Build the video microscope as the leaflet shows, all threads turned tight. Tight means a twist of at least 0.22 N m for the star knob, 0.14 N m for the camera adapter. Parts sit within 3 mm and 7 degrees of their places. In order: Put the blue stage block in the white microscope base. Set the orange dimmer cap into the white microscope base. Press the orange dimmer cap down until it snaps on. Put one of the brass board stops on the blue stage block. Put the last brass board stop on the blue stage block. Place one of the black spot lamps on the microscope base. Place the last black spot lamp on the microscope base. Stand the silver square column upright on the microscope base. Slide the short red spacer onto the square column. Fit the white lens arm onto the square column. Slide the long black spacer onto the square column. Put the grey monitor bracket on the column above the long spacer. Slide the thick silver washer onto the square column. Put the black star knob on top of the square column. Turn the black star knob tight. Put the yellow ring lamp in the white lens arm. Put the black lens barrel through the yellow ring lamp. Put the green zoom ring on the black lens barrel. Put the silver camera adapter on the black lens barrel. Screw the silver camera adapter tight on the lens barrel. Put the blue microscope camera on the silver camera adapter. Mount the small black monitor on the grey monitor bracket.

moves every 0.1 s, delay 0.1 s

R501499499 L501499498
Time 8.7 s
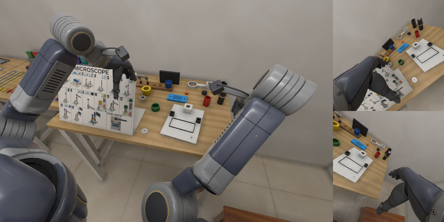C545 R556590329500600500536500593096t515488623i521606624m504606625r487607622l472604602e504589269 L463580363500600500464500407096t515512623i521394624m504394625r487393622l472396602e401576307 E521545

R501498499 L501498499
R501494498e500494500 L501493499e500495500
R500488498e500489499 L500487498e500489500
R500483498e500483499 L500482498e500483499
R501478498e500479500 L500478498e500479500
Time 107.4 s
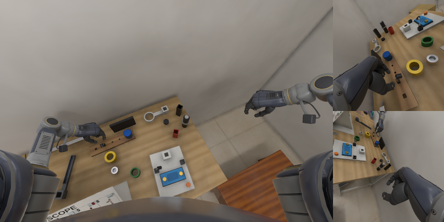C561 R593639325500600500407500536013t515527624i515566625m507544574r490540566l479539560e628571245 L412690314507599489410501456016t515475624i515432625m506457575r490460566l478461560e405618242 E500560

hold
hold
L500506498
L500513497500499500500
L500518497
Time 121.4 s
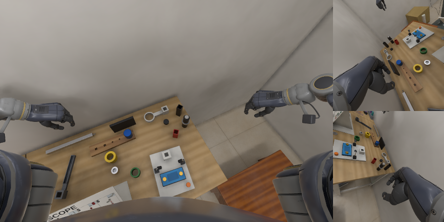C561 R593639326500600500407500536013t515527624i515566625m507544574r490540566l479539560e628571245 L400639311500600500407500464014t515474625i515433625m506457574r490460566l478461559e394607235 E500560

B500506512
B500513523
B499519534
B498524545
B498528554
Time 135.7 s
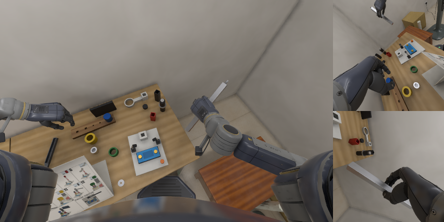C561 R542635329544570556427492568015t515531624i523561625m507561625r490543556l478542551e612605254 L400639311500600500407500464014t515474625i515433625m506457574r490460566l478461559e395606235 E500560

hold
hold
hold
hold
R486504497503494497500
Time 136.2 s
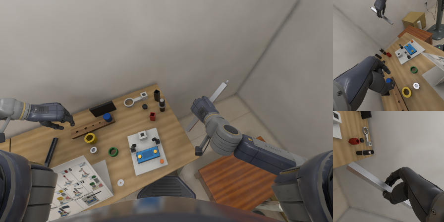C561 R542635330544570556427492568015t515531624i523561625m507561625r490543556l478542551e611605254 L400639311500600500407500464014t515474625i515433625m506457574r490460566l478461559e394606235 E500560

R472509494506487494500
R461513492509482492500
R455515492512479491500
R452516492513478492500t500520493i499490497
R452517492513478493500
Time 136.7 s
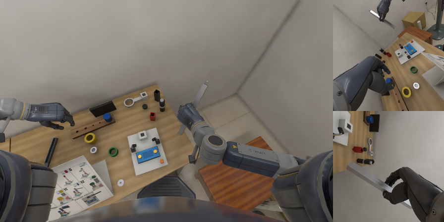C561 R526640328535557574412494547015t515531624i523561625m507561625r490543556l478542551e607608262 L400639311500600500407500464014t515474625i515433625m506457574r490460566l478461559e394606235 E500560

R453517493514478494500
R454517493515477495500
R455516493515477497500
R455516494515477498500
R455517495515478500500
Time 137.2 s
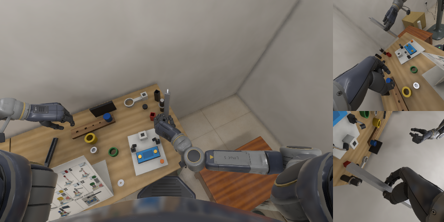C561 R498649325504532595400498505015t515531624i524561625m507561625r490543556l478542551e598613271 L400639311500600500407500464014t515474625i515433625m506457574r490460566l478461559e394606235 E500560

R455517496515478501500
R458517496514479502500
R463516497513481503500
R474515498509486503500
R485515499505492502500
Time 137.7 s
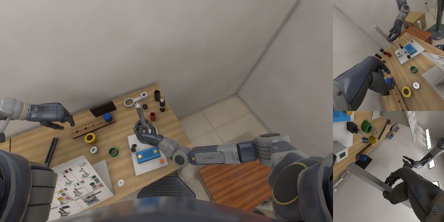C561 R475657323469508595405501469015t515531624i524561625m507561625r490543556l478542551e584615283 L400639311500600500407500464014t515474625i515433625m506457574r490460566l478461559e394606235 E500560

R495515500
R500515500
R502509500500500501500
hold
hold
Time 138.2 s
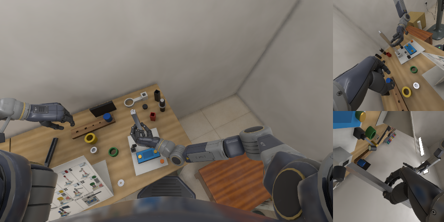C561 R468666323459500591409500459015t515531624i524561625m507561625r490543556l478542551e576616287 L400639311500600500407500464014t515474625i515433625m506457574r490460566l478461559e394607235 E500560

hold
hold
R501497500500497501500
R501496500500494501500
R501499500
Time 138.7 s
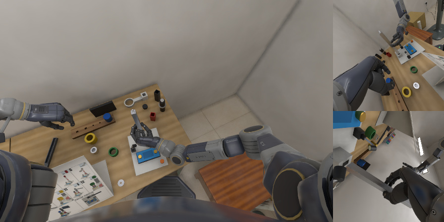C561 R468666323457500590410500457015t515531624i524561625m507561625r490543556l478542551e576615288 L400639311500600500407500464014t515474625i515433625m506457574r490460566l478461559e394606235 E500560

R501503500
hold
hold
hold
R501501498500499501500
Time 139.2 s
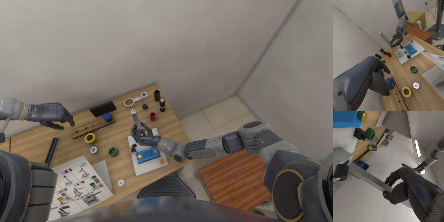C561 R468666323454500589411500454015t515531624i524561625m507561625r490543556l478542551e575614290 L400639311500600500407500464014t515474625i515433625m506457574r490460566l478461559e394606235 E500560

R501503497
R501503498501499501500
R501504499
R501504499
R501503499
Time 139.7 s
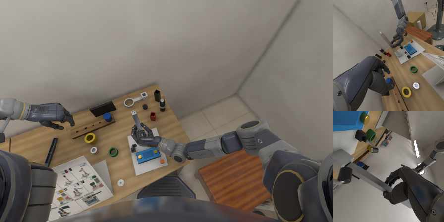C561 R468668323453499588412499453015t515531624i524561625m507561625r490543556l478542551e573614290 L400639311500600500407500464014t515474625i515433625m506457574r490460566l478461559e394606235 E500560

R501503499
R501503499
hold
hold
hold
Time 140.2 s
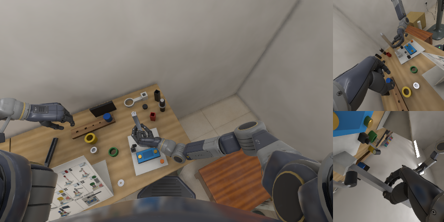C561 R468670323453499588412499453015t515531624i524561625m507561625r490543556l478542551e572615290 L400639311500600500407500464014t515474625i515433625m506457574r490460566l478461559e394606235 E500560

R501505499
R501511499
R501513499
R501512499
R501509499
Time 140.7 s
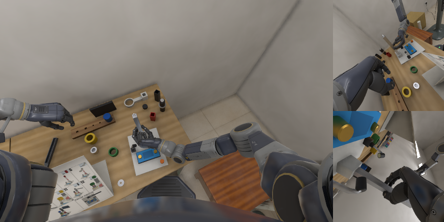C561 R468675323453499588412499453015t515531624i524561625m507561625r490543556l478542551e569616289 L400639311500600500407500464014t515474625i515433625m506457574r490460566l478461559e394606235 E500560

R501506498t502520493m499489495
R502503498
hold
R501499499
hold
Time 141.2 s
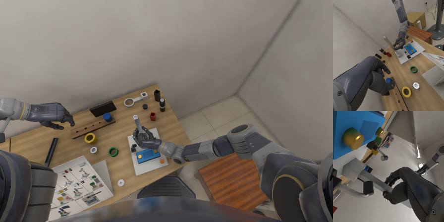C561 R468678323453499588412499453015t515531624i524561625m506561625r490543556l478542551e567618288 L400639311500600500407500464014t515474625i515433625m506457574r490460566l478461559e394606235 E500560

Rt501515495i499492497m499492496
Rt500505499i500497499m500497499
Rt500499500i500501500m500501500
Rt500498500i500503500m500502500
R501500499t500498500i500504500m500504500
Rt500497500i500504500m500504500
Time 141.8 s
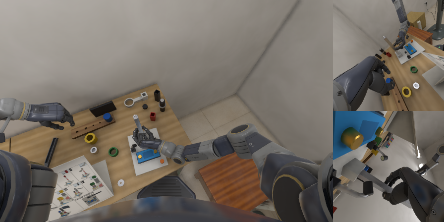C561 R468678323453499588412499453020t515528624i524563625m506563625r490543556l478542551e567617288 L400639311500600500407500464014t515474625i515433625m506457574r490460566l478461559e394606235 E500560

Rt500494500i500507500m500507500r500498503l501498502
Rt500496500r500498506l500499503
Rr500500505l501498505
Rr500500503l500499503
Rr500500502l501498503
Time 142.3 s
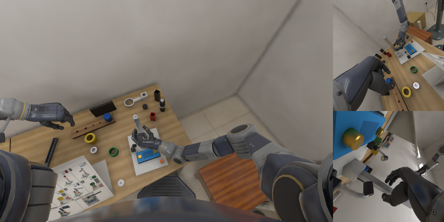C561 R468678323453499588412499453032t515523624i524570625m506570625r490541561l478540554e567618288 L400639311500600500407500464014t515474625i515433625m506457574r490460566l478461559e394606235 E500560

Rr500500502l501499503
R501499499r500500502
Rr500500502
Rl500500501
Rr500499501l500500501
Rr500499501
Rr500499501
Lt500504501i500494502m500500505
Lt500515502i500485502m499495522
Lt500527501i502472501m498473543
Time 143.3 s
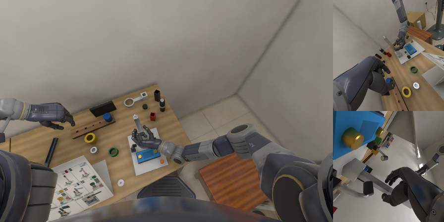C561 R468678323453499588412499453033t515523624i524570625m506570625r490540566l479539559e567618288 L400639311500600500407500464018t515476625i515429627m506457578r490460566l478461559e394606235 E500560

Lt500531498i506469498m498447543
Lt500524496i506478496m500449525
Li506490497m502464507
Lm502483500
hold
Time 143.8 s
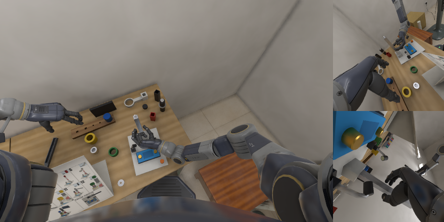C561 R468678323453499588412499453033t515523624i524570625m506570625r490540566l479539559e567618288 L400639311500600500407500464096t515511623i522398626m505398626r490460566l478461559e394606235 E500560

hold
hold
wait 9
R507499488 L513506506497496500500t500486502i500506500m500509500
R515498478499501499500e520502490 L526513514495491500500t500482502i500509500m500512500
R524491482493501497500e535492496 L536518520493488499500i500509499m500512500
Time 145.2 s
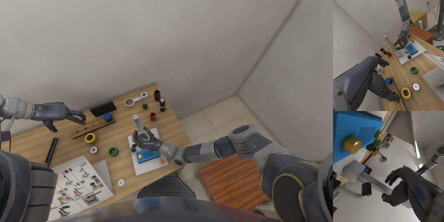C561 R470678320453500588412499453033t515523624i524570625m506570625r490540566l479539559e568618288 L404641313500600497408499460089t515505624i523402626m506399625r490460566l478461559e395607236 E500560

R532483493487501494500 L541521522491486498500t500489500i501509499m500512500
R539476505481501490500 L543523524491484498500t500489500i501511500m500512500
R542472512477501488500 L542524525491484498500t500488500i500513500m500512500
R542470514475502487500 L541524524492485497500t500496500i500511500m500511500
R542469514474502487500 L541523523492485496500t500498500i500505500m500505500e511509520
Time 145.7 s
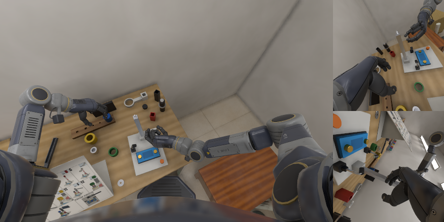C561 R486669319457529585411499455033t515523624i524570625m506570625r490540566l479539559e592604291 L423652325506598483421494439054t515487625i524418626m506417625r490460566l478461559e401614245 E500560

R541468514475501488500 L541523523492484496500t500498500i500502500m500504500e511507521
R540469514475501488500 L541523524492484495500i500501500e513507522
R540470515474503488500 L540523524493484495500i500503500m500502500l501500500e515507522
R541471515474504489500 L539524524493484495500t501493498i500505499m500505499r500499498l501500499e515506521
R542472514475505489500 L540524523494484494500t500499500i500499500m501500500r500499500l501500500e516506521
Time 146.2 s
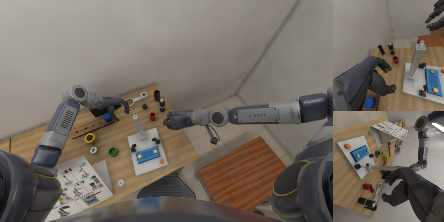C561 R512653327474578557408499460033t515523624i524570625m506570625r490540566l479539559e609571294 L448666339523593470443488419043t515483625i524425625m506424625r490460566l479461559e407618257 E500560

R544473513475507490500 L540523523494484493500t500501500i500498500m500499500r500500501e517505522
R543475510475512491500 L540523523494484493500e517503522
R543478508475517492500 L540524523495484493500e518502523
R539484502479522495500 L538525523496485492500
R534490495485526498500 L534526521496486493500
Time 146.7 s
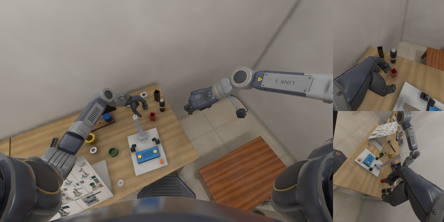C561 R534641331495598521403499478033t515523624i524570625m506570625r490540566l479539559e615554289 L469678350541585468464483408043t515482624i524424625m506424625r490460566l479461559e416620269 E500560

R530495489489529500500 L523526513498490495500
R525498487492530500500 L510524505500495498500
R518500489495525500500 L501514501
R512500492497518501500 L498504500501499500500
R506499496499509501500
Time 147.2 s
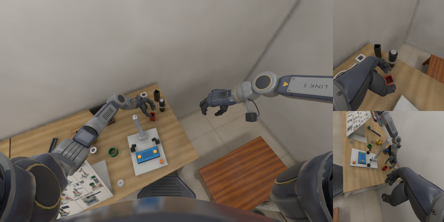C561 R550639326500600501405500532033t515523624i524570625m506570625r490540566l479539559e619542278 L479691357551581471476481405043t515482624i524424625m506424625r490460566l479461559e424621276 E500560

R502499498500503500500
hold
hold
R499500499
hold
R498500499 L500498499
